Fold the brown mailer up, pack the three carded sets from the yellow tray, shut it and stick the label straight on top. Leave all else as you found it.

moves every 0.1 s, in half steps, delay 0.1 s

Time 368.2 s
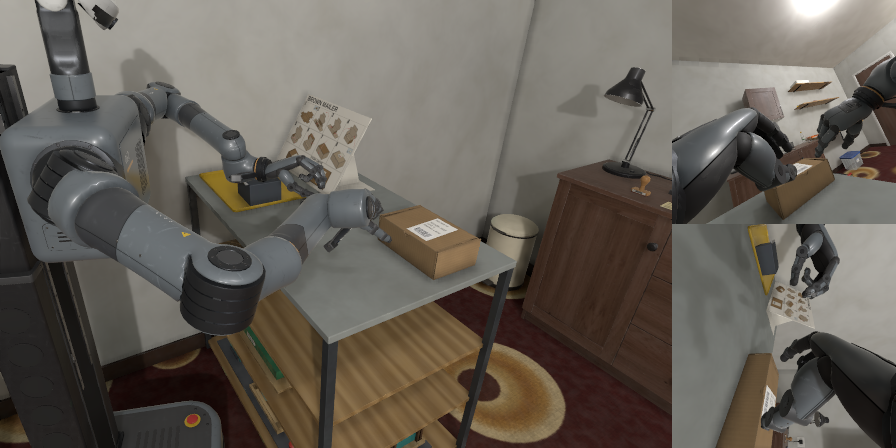C527 R526615479561569538470475592053t517499624i528594625m506544575r487540567e463579361 L488606511576556466438577488018t517471624i525436625m506436624r487460567e372572581

R489484418510522528500
R489484418510522528500
R489484418510524528500
R487484418510524528500
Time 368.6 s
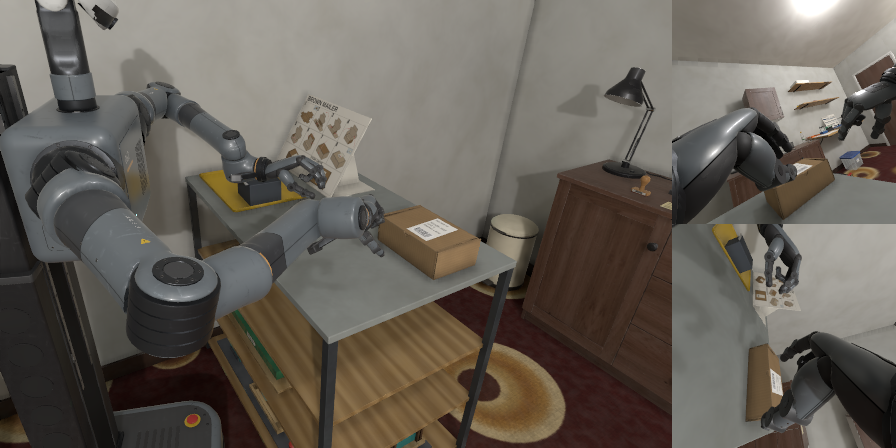C527 R523612460552578534493464593053t517499624i528594625m506544575r487540567e452574348 L488606511576556466438577488018t517471624i525436625m506436624r487460567e372572581

R487484418510522528500
R489484418510522528500
R488484416510522528500
R488484416510522528500
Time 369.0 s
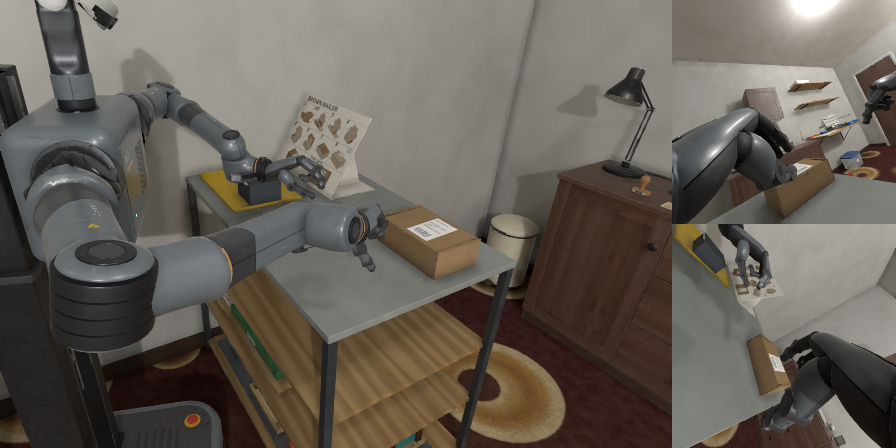C527 R519609442540585533518457588053t517499624i528594625m506544575r487540567e440561338 L488606511576556466438577488018t517471624i525436625m506436624r487460567e372572581

R489484418510522528500
R488486416510524528500
R488486416510524528500
R490486422510520526500
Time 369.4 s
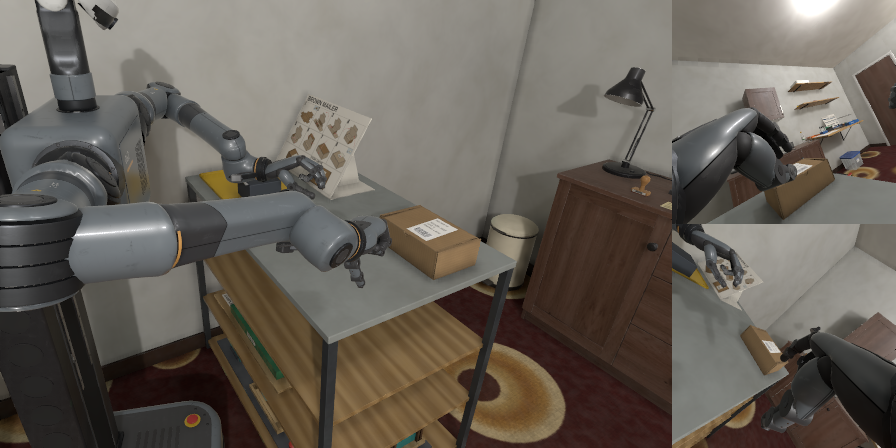C527 R516605423528590534542456579053t517499624i528594625m506544575r487540567e427547335 L488606511576556466438577488018t517471624i525436625m506436624r487460567e372572581

R493490454505512517500
R498496486502504508500
hold
hold
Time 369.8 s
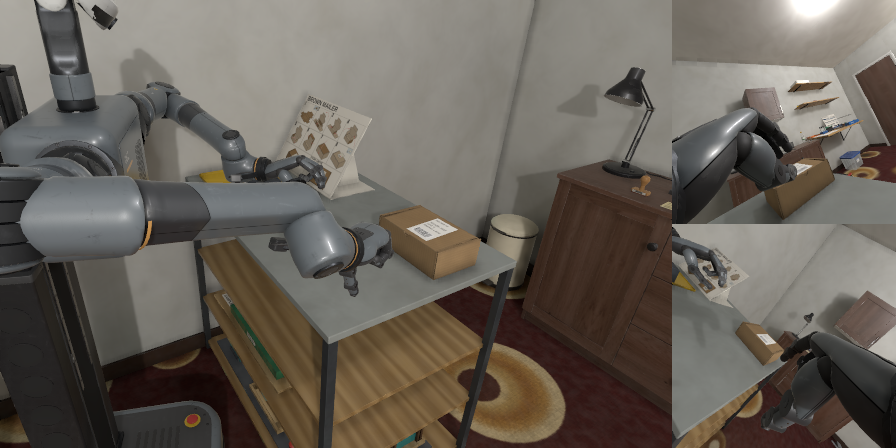C527 R515604418523591536550457576053t517499624i528594625m506544575r487540567e424542336 L488606511576556466438577488018t517471624i525436625m506436624r487460567e372572581

B501500500
B509500500
B522500500
B530500500
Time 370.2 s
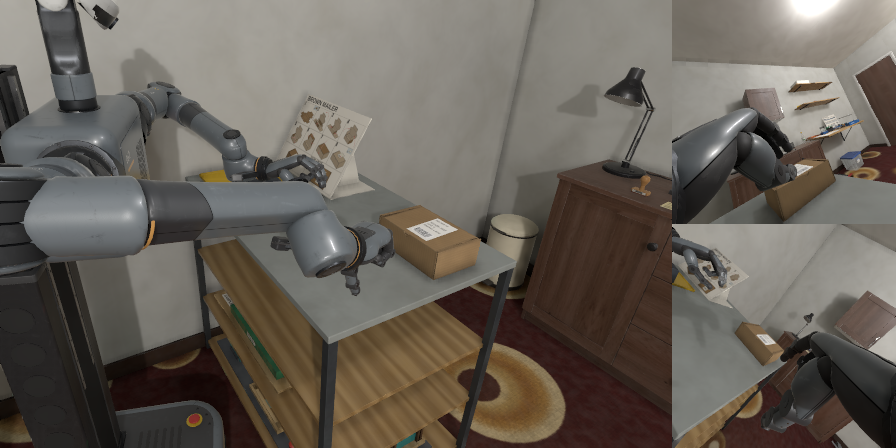C527 R518603418524590536549457576053t517499624i528594625m506544575r487540567e428543337 L491605512576556466438578489018t517471624i525436625m506436624r487460567e376572582

B527500500
hold
hold
hold
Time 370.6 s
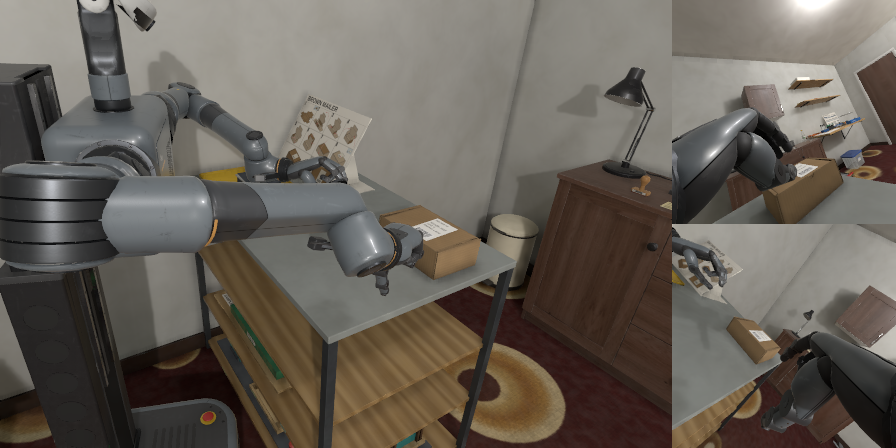C527 R528605421522591535550458576053t517499624i528594625m506544575r487540567e435543338 L501607514575557466437577488018t517471624i525436625m506436624r487460567e383572584

hold
R502502501
hold
hold
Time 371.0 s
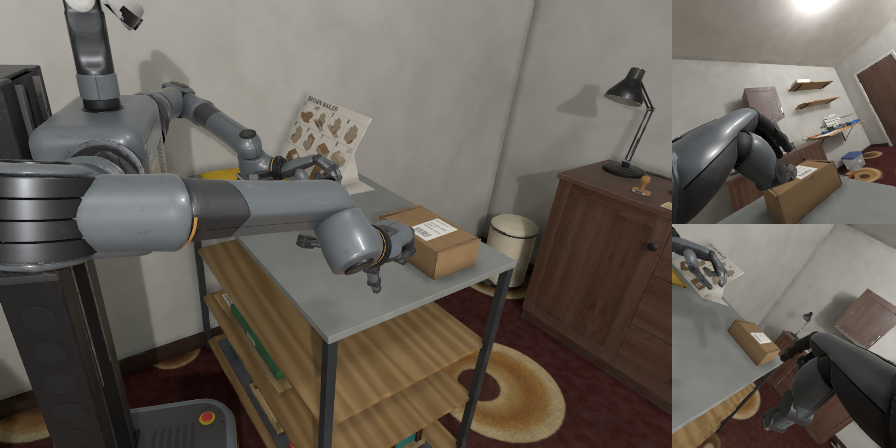C527 R526605420523591535550458576053t517499624i528594625m506544575r487540567e434542338 L500606514576556466437577488018t517471624i525436625m506436624r487460567e383572584

hold
hold
hold
hold
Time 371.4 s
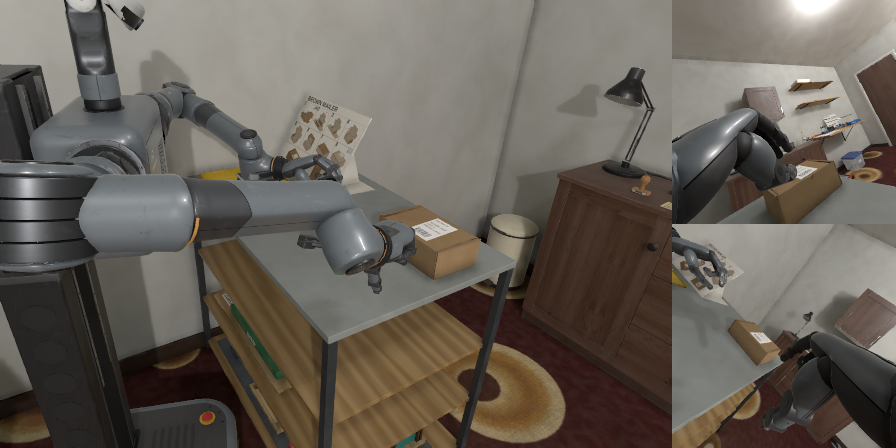C527 R525604420523591536550458576053t517499624i528594625m506544575r487540567e434542338 L499606513576556466438577488018t517471624i525436625m506436624r487460567e383572584

Lt500504501i501494501m500497501r500500501
Lt500517503i502480503m500487503r500501513
Lt500531501i503470501m500474503r500492537
Lt500535497i503467497m500470501r497456552
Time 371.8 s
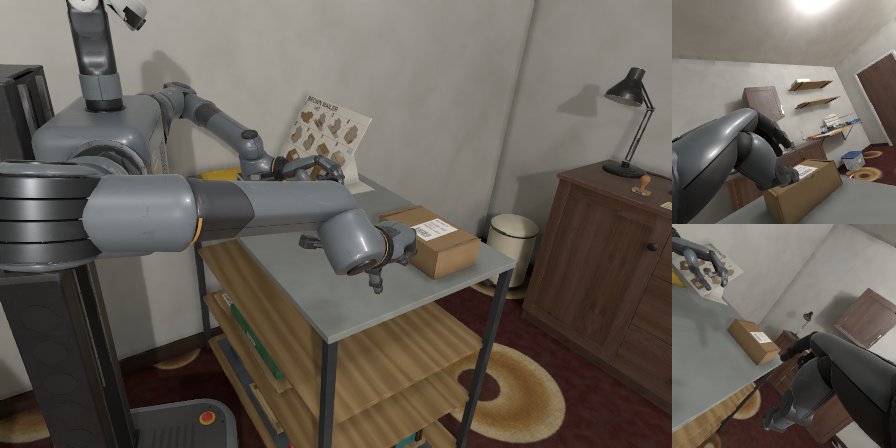C527 R526604420523591536550458576053t517499624i528594625m506544575r487540567e435542338 L499606513576556466438577488052t517488626i527416628m506422627r487461584e383572584

Lt500525496i502477496m500472498r495439539
Lm500482497r496450515
hold
Lm500496499r499487498
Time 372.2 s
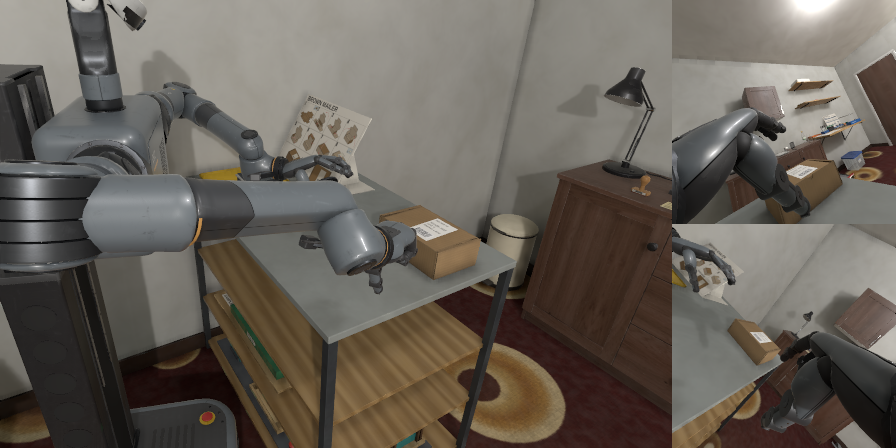C527 R526604420523591536550458576053t517499624i528594625m506544575r487540567e435542338 L499606514576556466438577488096t517512622i529396624m506394625r483401622e383572584

Lt500501500
hold
L502498501
L512490507503502495500
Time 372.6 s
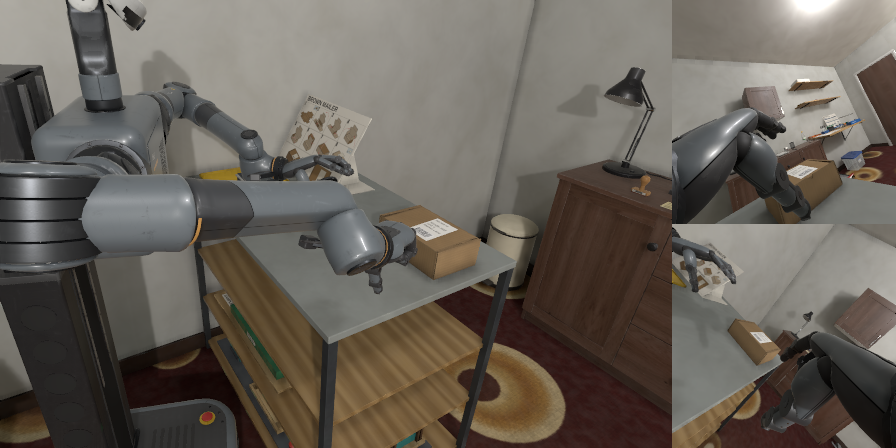C527 R526604420523591536550458576053t517499624i528594625m506544575r487540567e435542338 L499606514576556466438577488096t516513622i529396624m506393625r482393621e383572584

L528478517507504490500
L543466527511504487500
L557456538513504482500
L566444549519506478500
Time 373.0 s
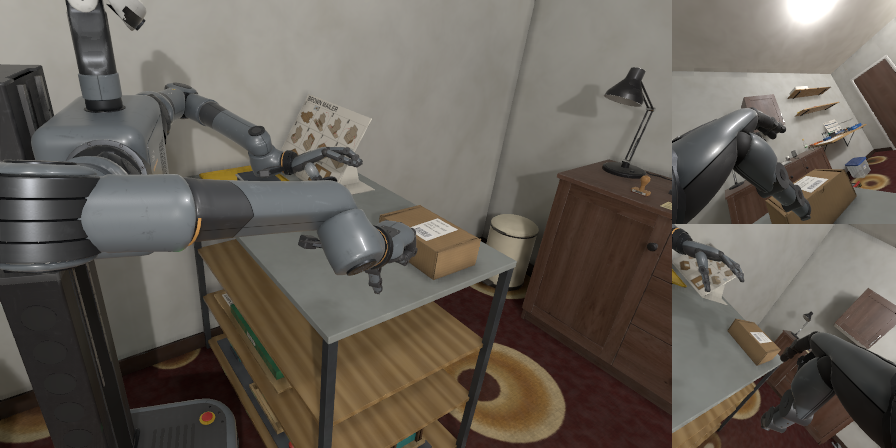C527 R526604420523591536550458576053t517499624i528594625m506544575r487540567e435542338 L509598519580550468446584496096t516513622i529396624m506393625r482393621e385573584

L572434562524504476500e518518499
L576424576529502477500e522520498
L576422590533500478500
L575420607536498481500
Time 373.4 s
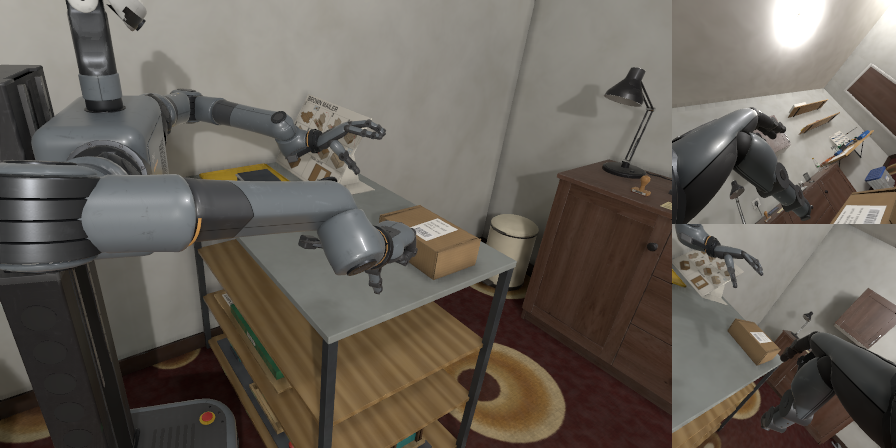C527 R526604420523591535550458576053t517499624i528594625m506544575r487540567e434542338 L525582536588542476461591517096t516513622i529396624m506393625r482393621e391577583

L571424623536492488500
L561428640535488492500
L551438656535482498500
L536452669529478508500e540504493
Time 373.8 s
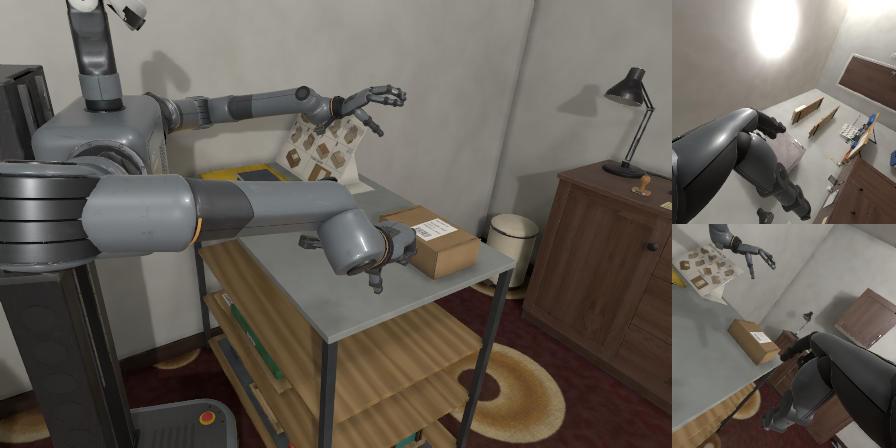C527 R526604420523591536550458576053t517499624i528594625m506544575r487540567e434542338 L539567567591541495464585538096t516513622i529396624m506393625r482393621e399581582

L520456677522474519500e541496492
L500464685513468530500e542482494
L475468688500462535500e538474495
L453478684488454539500e536474494
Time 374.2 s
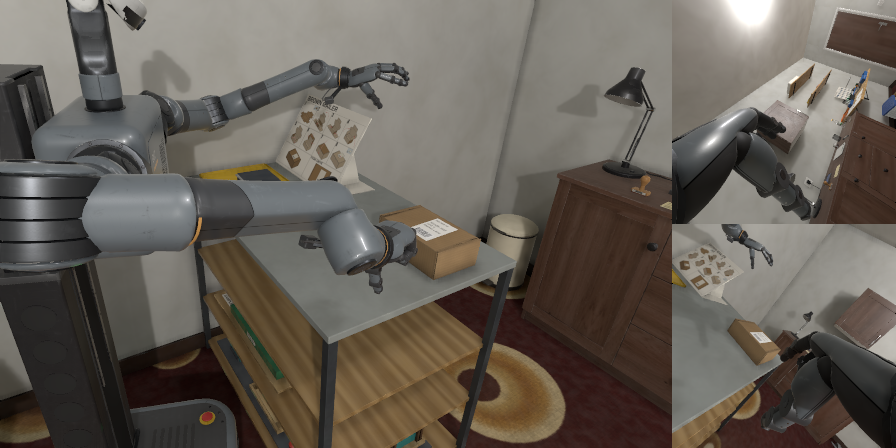C527 R526604420523591535550458576053t517499624i528594625m506544575r487540567e435542338 L540559608579559518439571535096t516513622i529396624m506393625r482393621e409578580

L435490671479450542500e536468494
L422504654470446540500e534466494
L413516629467446537500e527472492
L411524603466448533500e527476492
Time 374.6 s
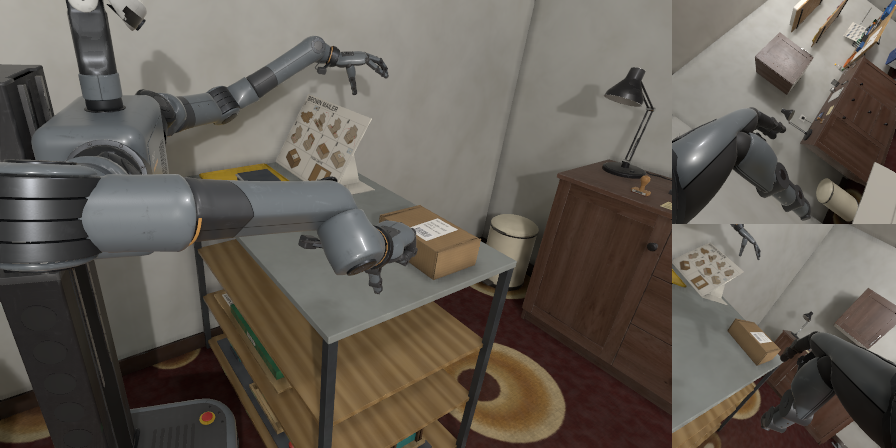C527 R526604420523591536550458576053t517499624i528594625m506544575r487540567e435542338 L522562642548584526414551494096t516513622i529396624m506393625r482393621e416572578

L416526578467452528500e521476492
L423528558470458525500e517478493
L434524540475466522500e514480492
L449518525480472516500e511484495
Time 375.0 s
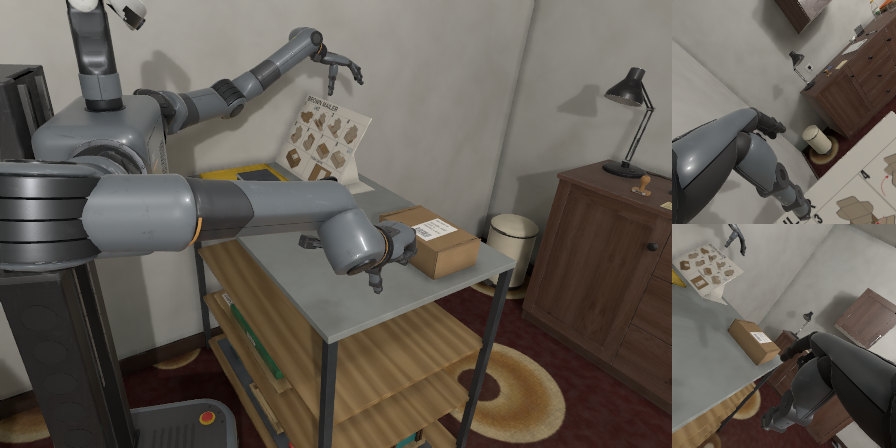C527 R526604420523591536550458576053t517499624i528594625m506544575r487540567e435542338 L505569655523596515414528457096t516513622i529396624m506393625r482393621e421567577

L465512514487480512500e507490496
L479508506493490506500
L492500500497496503500
L498498501
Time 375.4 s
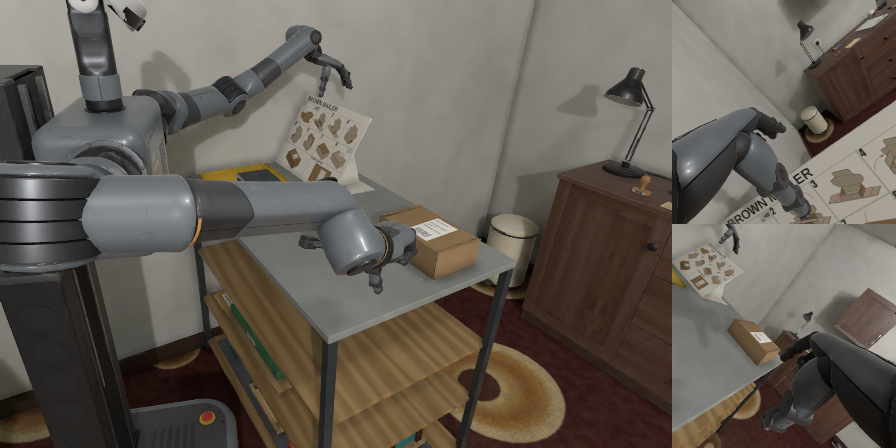C527 R526604420523591536550458576053t517499624i528594625m506544575r487540567e434543338 L499572657516598510417519447096t516513622i529396624m506393625r482393621e422566576

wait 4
L498498501
hold
hold
hold
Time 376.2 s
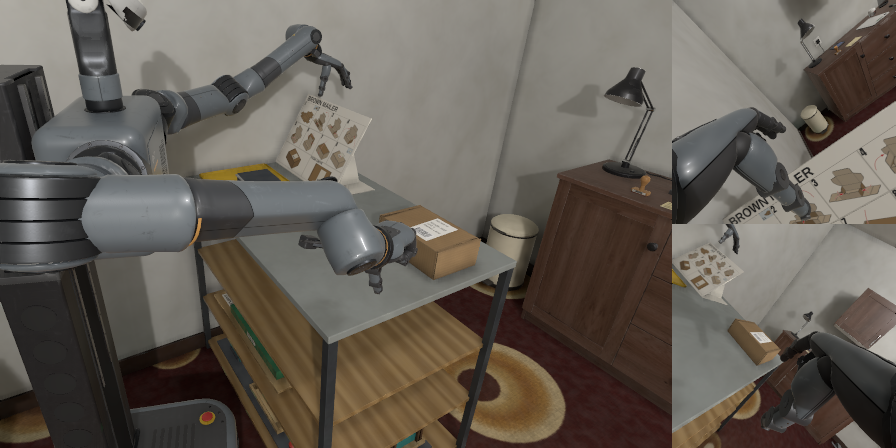C527 R526604420523591536550458576053t517499624i528594625m506544575r487540567e434543338 L499571657516598510417519447096t516513622i529396624m506393625r482393621e422565576

L502516501t500494502i499505501m500506500r500505500
L506530505499500502500t500488502i499511501m500511500r501511500
L506538505497500505500t500487501i499510500m500511500r501511500
L506536505497500505500t500488500i499507499m500511500r501511500
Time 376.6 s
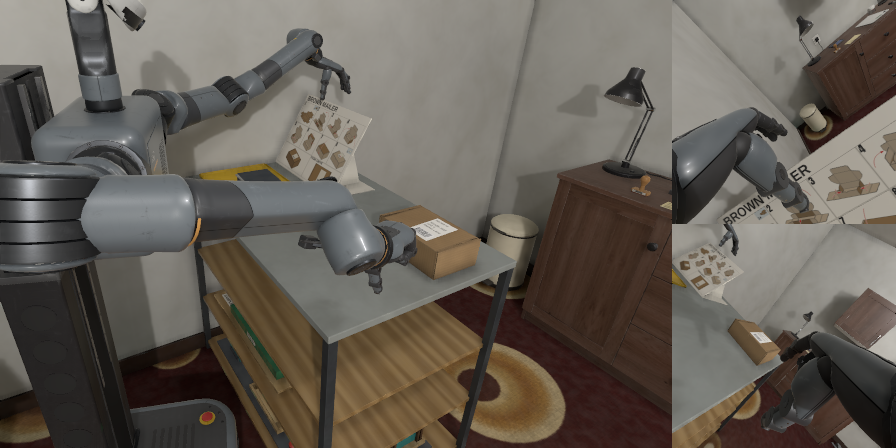C527 R526604420523591536550458576053t517499624i528594625m506544575r487540567e434543338 L500577658514599509417517447080t517502624i528407626m506403625r483403621e423566576

L505534503497500505500t500491500i499507499m500512500r501511500
L502532501t500489500i499510500m500512500r501511500
L500534500t500487500i499511500m500512500r501511500
L500532500i499511500m500511500r501511500
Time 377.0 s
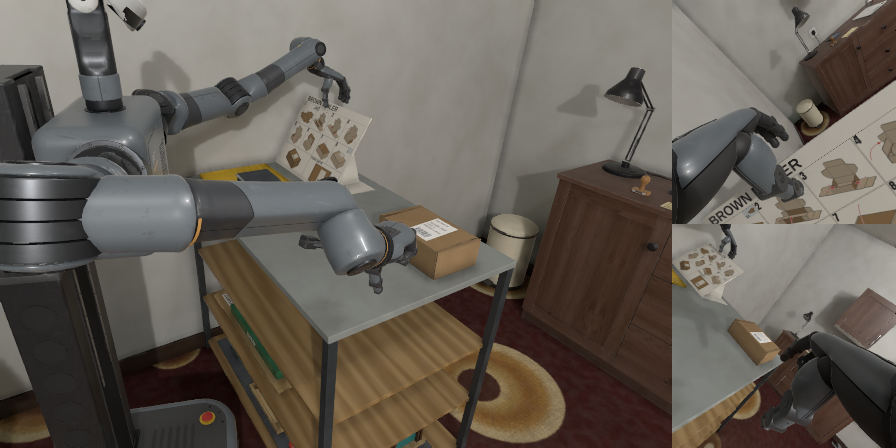C527 R526604420523591536550458576053t517499624i528594625m506544575r487540567e434543338 L501584658512599508417514447054t517488624i527417625m506417625r484417621e423568575

L498532501t500498500i500504500m500505500r500505500
L498530499t500498500i500504500m500504500r500504500
L499518498t500502500i500501500m500501500
Lt501493499i500506499m500503499
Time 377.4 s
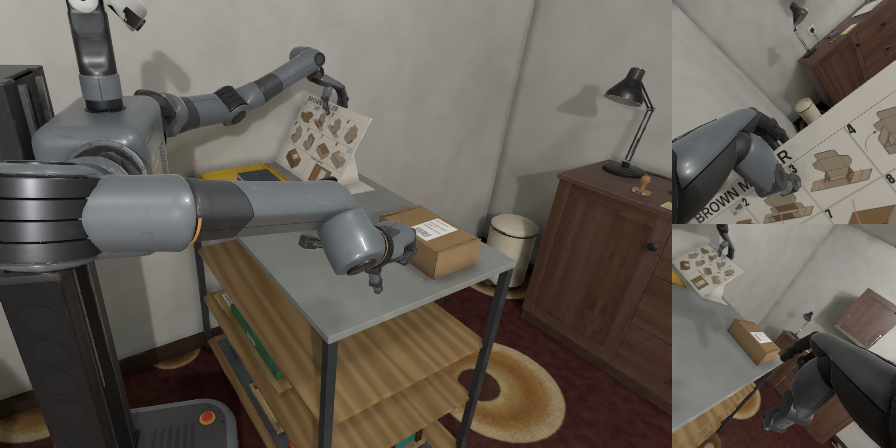C527 R526604420523591535550458576053t517499624i528594625m506544575r487540567e434543338 L501590658512599508417514447044t517484624i526424625m506424625r485424621e422573576

Lt500498500i500501500m500501500
Lt500494499i500504499m500502499
Lt500499500i500502500m500502500r500503500
Lt500496500i500505500m500505500r501506500
Lt500497500
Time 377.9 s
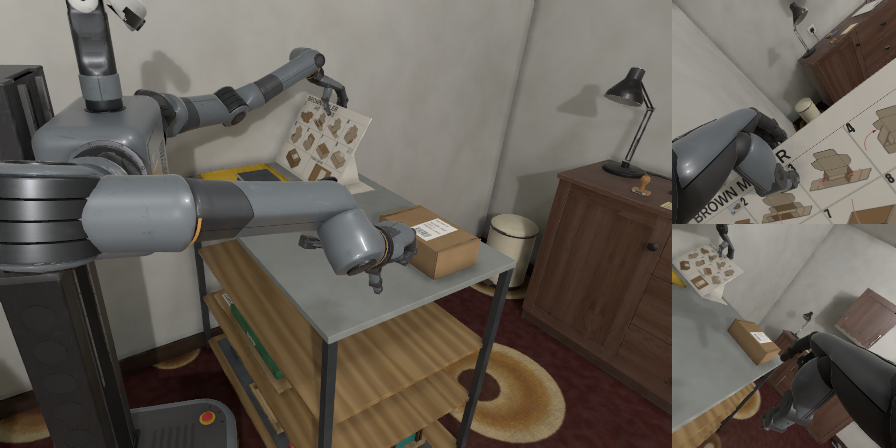C527 R526604420523591536550458576053t517499624i528594625m506544575r487540567e434543338 L501590658512599508417514447035t517479623i526428624m506427624r485426621e422573576

Lt500496500i500504500m500504500r501506500
Lt500496500i500504500m500505500r501506500
Li500504500r501506500
Lt500496500i500504500m500505500r501506500
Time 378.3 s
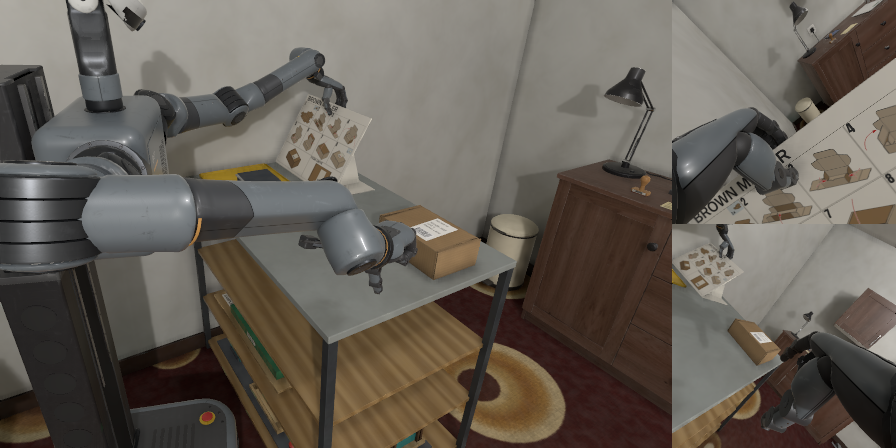C527 R526604420523591536550458576053t517499624i528594625m506544575r487540567e434543338 L501590658512599508417514447025t517475623i525433625m506433624r486434621e422573576

Lt500496500i500504500m500505500r501506500
Lt500496500i500505500m500505500r501506499
Lt500496500i500505500m500505500r501506499
Lt500496500i500505500m500505500r501506500
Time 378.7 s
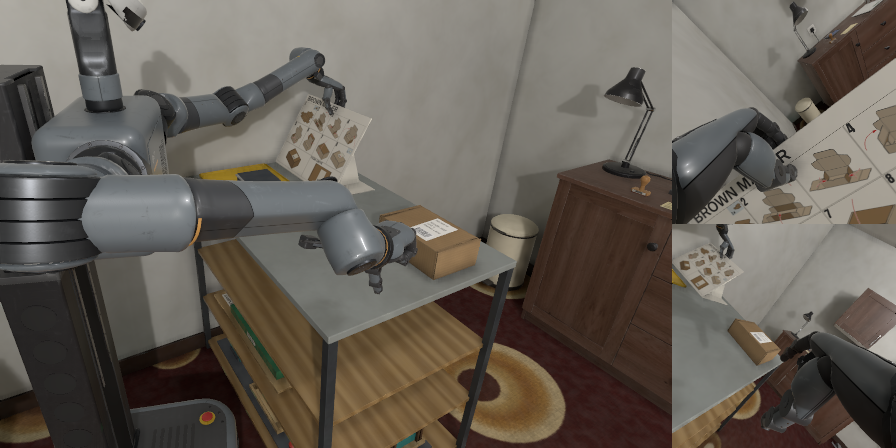C527 R526604420523591536550458576053t517499624i528594625m506544575r487540567e434543338 L501590658512599508417514447015t517471624i525439625m506439624r486441621e422573576

Lt500496500i500505500m500505500r500500499
Lt500496500i500505500m500505500r500498500
Lt499500500i500501500m500505500
Lt500499500i500502500m500503500
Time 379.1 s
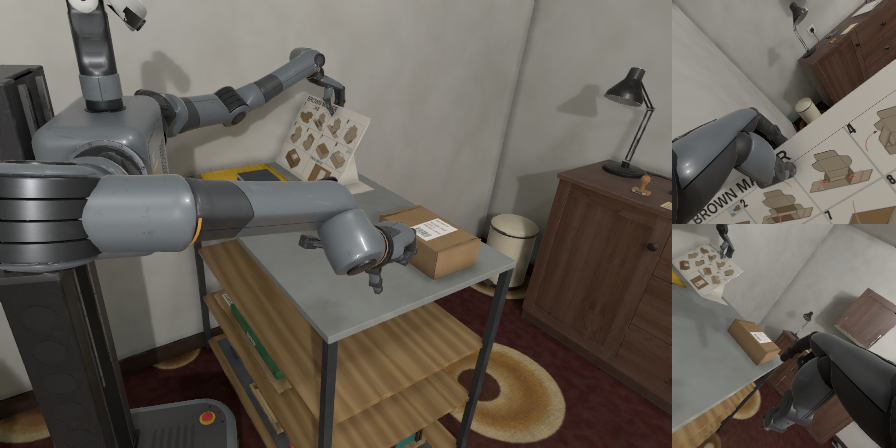C527 R526604420523591536550458576053t517499624i528594625m506544575r487540567e434543338 L501590658512599508417514447008t517468624i524442625m506445625r486442621e422573576

Lt500494498i500504498m500500499r500501500
Lt501490497i499506498m500500499
Lt501488497i499507498m500501499r500502499
Lm500502499
Li499507498
hold
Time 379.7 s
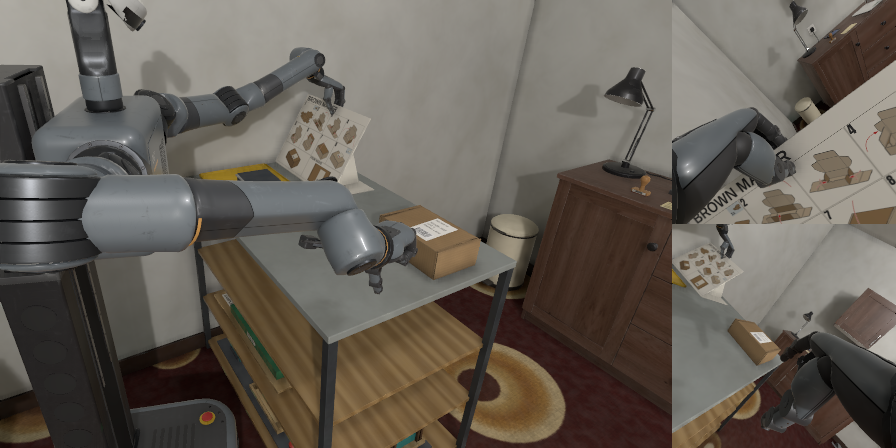C527 R526604420523591536550458576053t517499624i528594625m506544575r487540567e434543338 L501590658512599507417514447005t517466623i524443625m506446624r486443621e422573576

hold
L483492490
L467482478
L457478473
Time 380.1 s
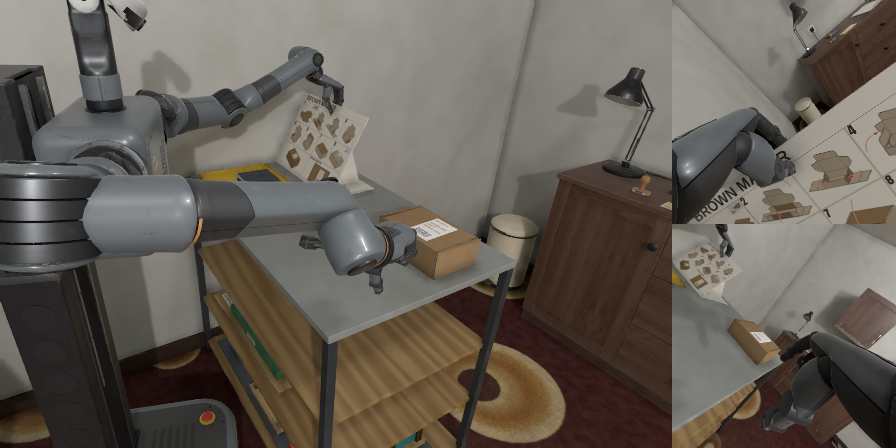C527 R526604420523591536550458576053t517499624i528594625m506544575r487540567e434543338 L497588656512599508417514446003t516465623i524445625m506446624r486443620e417577578

L457478473
L459480472t502490497i500505498m500504499
L461480474
L469478478
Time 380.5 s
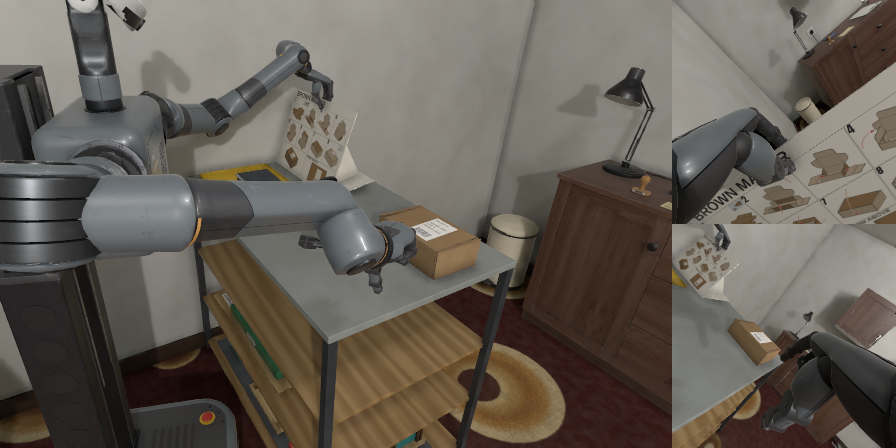C527 R526604420523591536550458576053t517499624i528594625m506544575r487540567e435543338 L488584650512599508417514446000t517463623i524447624m506446624r487443620e406584580

L479470485
L487454491
L491442492
L493440490
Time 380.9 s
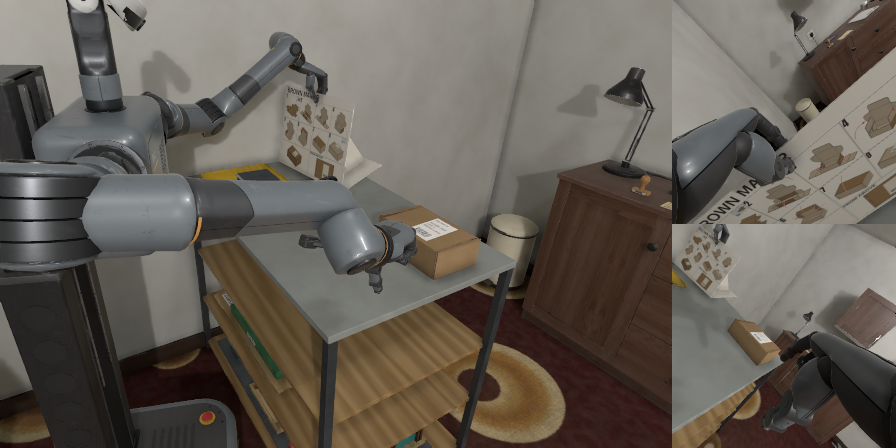C527 R526604420523591535550458576053t517499624i528594625m506544575r487540567e435543338 L484575648512599508417514446000t517462623i524446624m506447624r487443620e404581581

L495442483
L498444463499500502500
L502444443497500503500
L505448432497500503500
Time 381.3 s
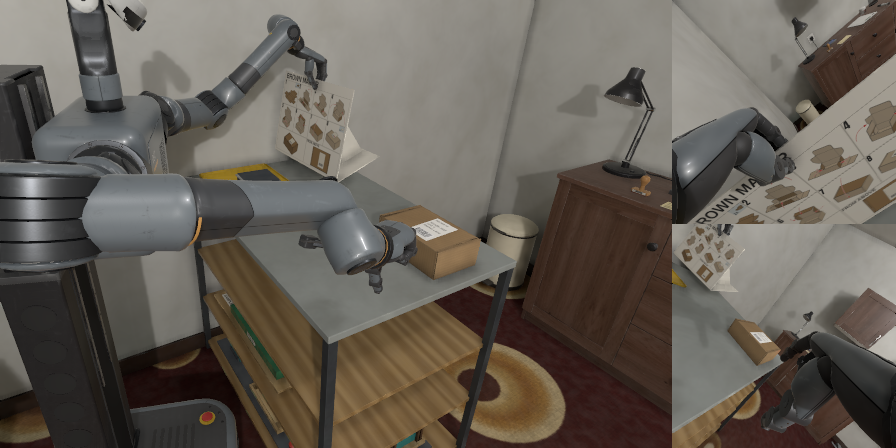C527 R526604420523591535550458576053t517499624i528594625m506544575r487540567e434543338 L484563640511599507417513446000t517462623i524446624m506447624r487443620e406577581

L506452427497500505500
L507460425
L507466423497500503500
L506476419497502503500t500493498i500505499m500504498
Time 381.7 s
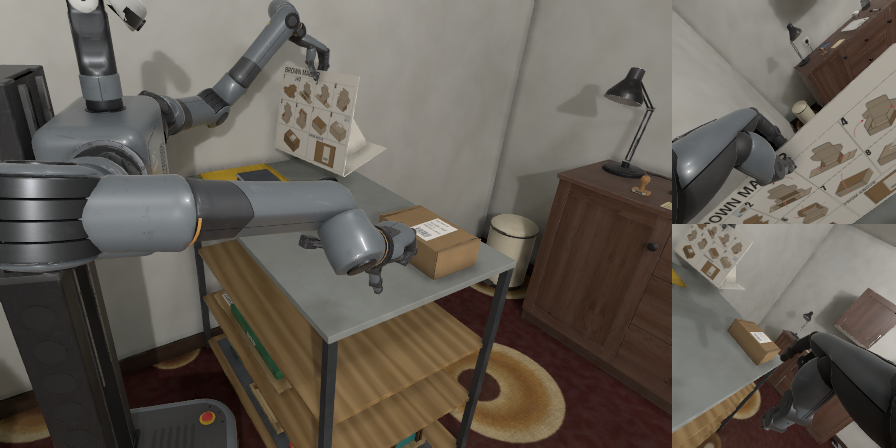C527 R526604420523591535550458576053t517499624i528594625m506544575r487540567e434543338 L485555624508600505416509446000t517462623i524446624m506447625r487443620e408576581

L507480415497502503500e496496501
L508488412497502503500e478482509
L505494411497502503500e458474512
L505498411497502503500t501491498i500505498m500505498e458462512
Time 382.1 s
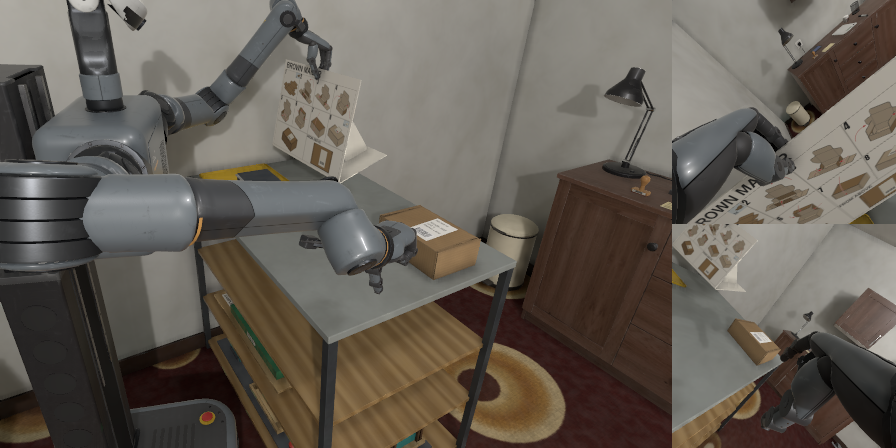C527 R526604420523591535550458576053t517499624i528594625m506544575r487540567e434542338 L487552605506600504415507447000t517463623i524447625m506447624r487443620e403573582

L505498411497502503500e457452510
L507498410497502503500e460448505
L508500412497502503500e478456502
L508498412497502503500e494466500
